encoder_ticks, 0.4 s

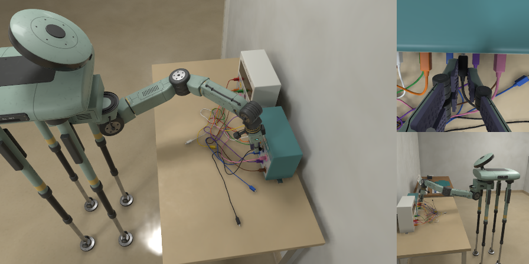R joints -22 104 88 74 -93 -87 -53, 862 -166 121, 23 0 -97, 1 -100 0, 12. Torso joints 608. Base. Camera 493 -907 1175, 9 63 -77, 99 -14 0
1797,3234,3051,2891,995,1053,1442,12,608,0,0,2048

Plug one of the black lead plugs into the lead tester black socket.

1822,3225,3054,2834,1006,1056,1476,0,608,0,0,2048
